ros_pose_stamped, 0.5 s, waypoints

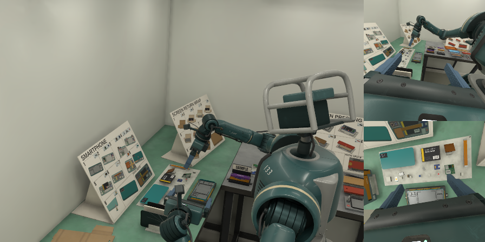R 492 -346 143, 36 8 -93, 11 -99 -5, 110. L 346 109 255, 5 -99 -10, -99 -4 -10, 110. Base. Camera 67 1150 936, 28 -89 -36, -94 -32 6
right_pose: {position: {x: 0.4918, y: -0.3462, z: 0.1429}, orientation: {x: -0.981, y: -0.049, z: -0.187, w: 0.033}}
right_gripper: {position: 0.1100}
left_pose: {position: {x: 0.3458, y: 0.1087, z: 0.2552}, orientation: {x: 0.512, y: -0.536, z: 0.509, w: 0.437}}
left_gripper: {position: 0.1100}
base: {forward: 0.0000, left: 0.0000, turn_left: 0.000}

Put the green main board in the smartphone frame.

right_pose: {position: {x: 0.4892, y: -0.3581, z: 0.1368}, orientation: {x: -0.984, y: -0.022, z: -0.175, w: 0.005}}
left_pose: {position: {x: 0.3458, y: 0.1086, z: 0.2549}, orientation: {x: 0.513, y: -0.536, z: 0.509, w: 0.437}}
base: {forward: -0.0004, left: 0.0003, turn_left: 0.000}
